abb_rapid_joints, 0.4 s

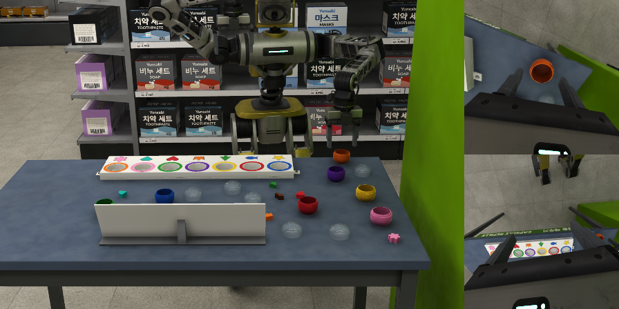R joints 155 48 -111 114 -40 101 -117, 284 -189 326, 0 0 -100, 0 100 0, 110. L joints 99 17 -109 58 106 -81 38, 573 128 66, 0 0 -100, 0 100 0, 73. Torso joints 371. Base. Camera 2333 -406 779, -92 9 -38, 11 99 -2
T_ROB_R: MoveAbsJ [155.1,48.3,-110.7,114.2,-40.2,101.1,-117.0], vmax, fine, tool0;
T_ROB_R: g_MoveTo 110.0;
T_ROB_L: MoveAbsJ [98.9,16.7,-108.7,57.7,106.1,-81.4,38.3], vmax, fine, tool0;
T_ROB_L: g_MoveTo 73.0;
Set_torso [371.1];
Set_base [0.0,0.0,0.0];

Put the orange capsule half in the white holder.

T_ROB_R: MoveAbsJ [154.7,49.0,-110.9,114.9,-40.9,100.9,-117.1], vmax, fine, tool0;
T_ROB_L: MoveAbsJ [98.3,16.5,-108.7,57.3,105.7,-80.9,38.3], vmax, fine, tool0;
